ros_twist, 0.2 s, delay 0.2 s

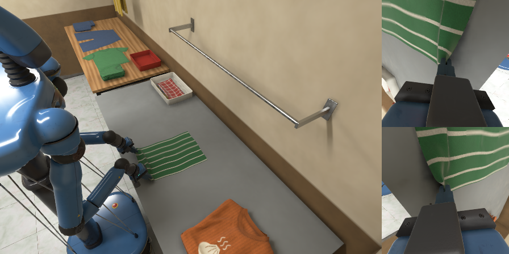R 346 -121 27, 51 0 -86, 86 0 51, 3. L 346 107 26, 51 0 -86, -86 0 -51, 2. Base. Camera 208 -874 1133, 35 62 -70, 87 -50 -1

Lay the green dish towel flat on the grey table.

right_twist: {linear: {x: -0.007, y: 0.002, z: 0.001}, angular: {x: 0.00, y: 0.00, z: 0.00}}
right_gripper: {position: 0.000}
left_twist: {linear: {x: -0.003, y: 0.001, z: 0.000}, angular: {x: 0.00, y: 0.00, z: 0.00}}
left_gripper: {position: 0.000}
cmd_vel: {linear: {x: 0.000, y: 0.000}, angular: {z: 0.00}}
